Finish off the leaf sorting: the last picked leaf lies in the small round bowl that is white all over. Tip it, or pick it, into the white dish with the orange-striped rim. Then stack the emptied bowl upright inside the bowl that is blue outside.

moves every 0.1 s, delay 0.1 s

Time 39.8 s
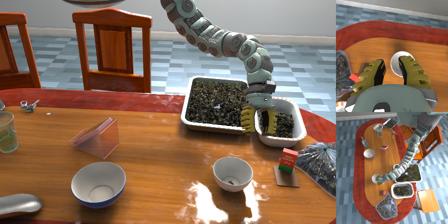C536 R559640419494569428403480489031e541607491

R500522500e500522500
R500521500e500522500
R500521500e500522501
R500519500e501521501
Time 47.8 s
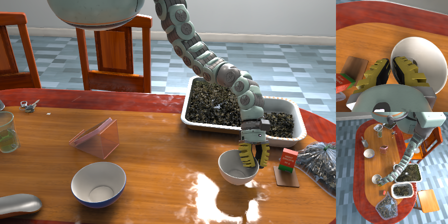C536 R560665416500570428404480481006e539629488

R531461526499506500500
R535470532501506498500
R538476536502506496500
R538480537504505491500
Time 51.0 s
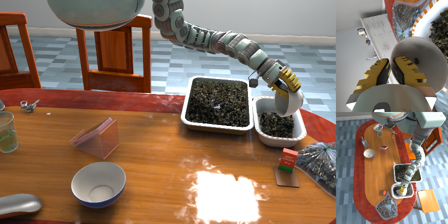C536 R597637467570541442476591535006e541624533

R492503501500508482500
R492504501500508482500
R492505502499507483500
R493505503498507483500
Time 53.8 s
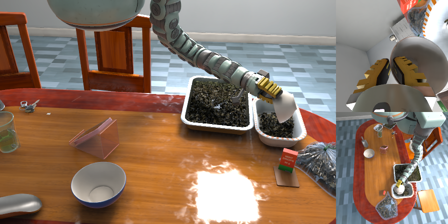C536 R583640462564506424526592530006e527640537

R465493464503502518500e507485479
R463494465503503518500e504489473
R462494466503503519500e500492469
R460494466503503519500e497493465
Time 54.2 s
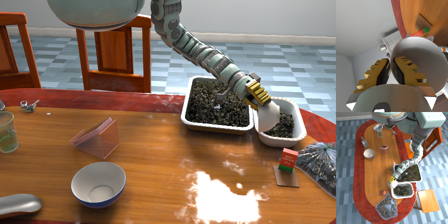C536 R567637447557527422501594534006e529635528

R459496468503503519500
R457496468503504518500
R457497470503503519500
R456498471503503519500
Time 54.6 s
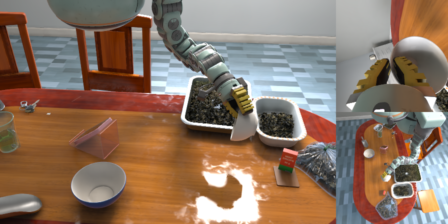C536 R550636434543545422477589539006e526632513

R454499473502503519500e484494465
R453501475502503519500
R452500476502503519500
R451501477503503518500
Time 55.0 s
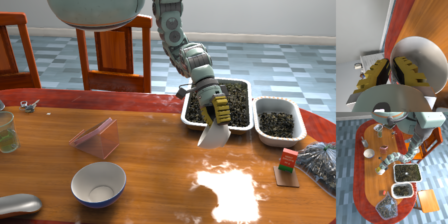C536 R530636423525557422455578543006e519631498

R450502479503503518500
R449504481504503519500
R449506483504503519500e476495481
R448506484504502518500e476495483
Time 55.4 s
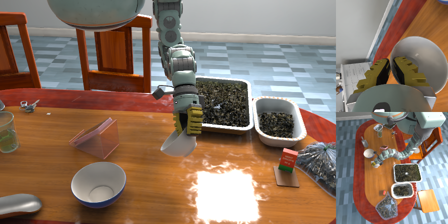C536 R509638414505566425437561549006e507628486

R447507486504502518500
R446510488505502518500
R447510490505502518500
R448511492506501518500
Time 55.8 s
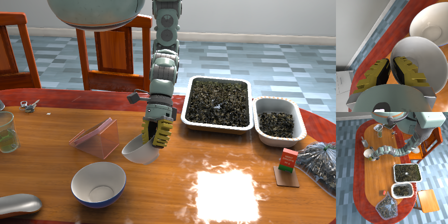C536 R486641408485569430426539554006e495627480

R452512495506501516500
R459512497506501513500
R477506498503500508500
R493502499
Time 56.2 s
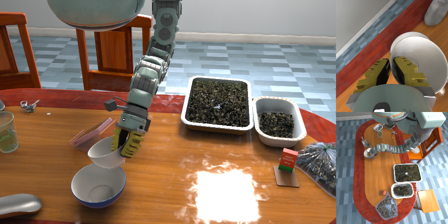C536 R466646406469570436420517558006e485626477

R502499500
hold
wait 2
R501499499
R502499499
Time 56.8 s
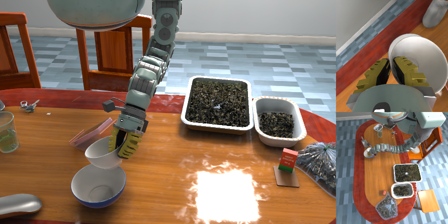C536 R466646406469570436420517558006e484626477

R501499499500500501500
hold
hold
hold
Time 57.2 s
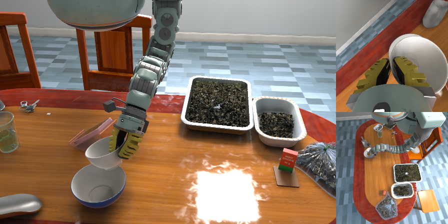C536 R466646405468570436420516558006e484626476

R491502486
R482506473
R480517472500500500500
R486528482499500499500
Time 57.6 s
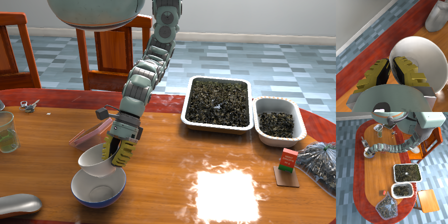C536 R461648398468570436420517558006e483623472

R492534494
R496529499
R499522501
R500516502
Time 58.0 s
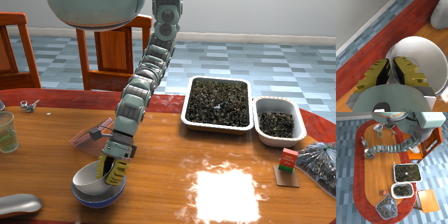C536 R458661395469570435420518557006e482625469

R500509502
R500503501
hold
hold
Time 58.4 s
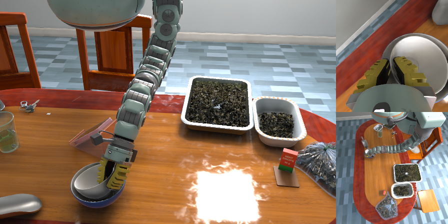C536 R458664395469570435420518557006e483626469

hold
R499500500500500500540
R499500500500500500540
R499499500500500500540
R499498500500500500540
R500498500500500500540
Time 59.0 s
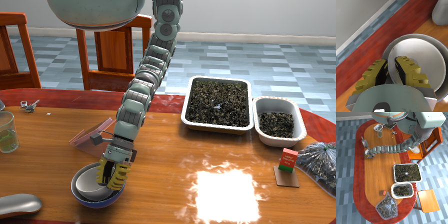C536 R457664395469570435420518557018e483626469

R501496500501500500540
R502487502501500501540
R503476503501500501540
R506467508502500503535
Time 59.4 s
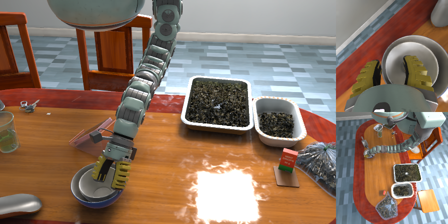C536 R458661395469570436420517557052e483625469

R510460513504500506500e508492503
R515461520507501509500
R516466523508501510500
R511481516
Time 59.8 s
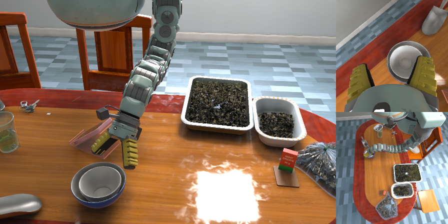C536 R462646401463570439419508558084e485622471

R503493506
hold
hold
hold
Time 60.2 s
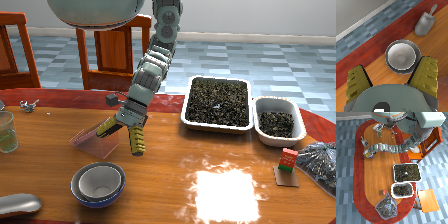C536 R465641405459571443419500559087e487621472

hold
hold
hold
hold
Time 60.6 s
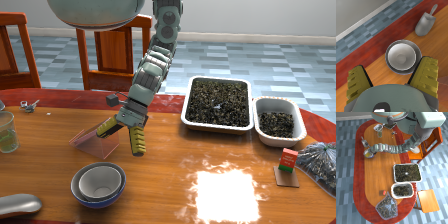C536 R465641405459571443419500559087e487621472

hold
hold
hold
hold
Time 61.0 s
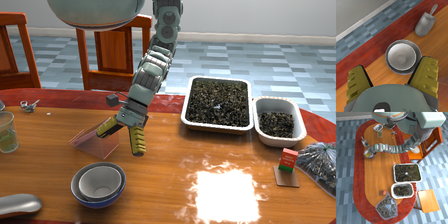C536 R465641405459571443419500559087e487621472

done
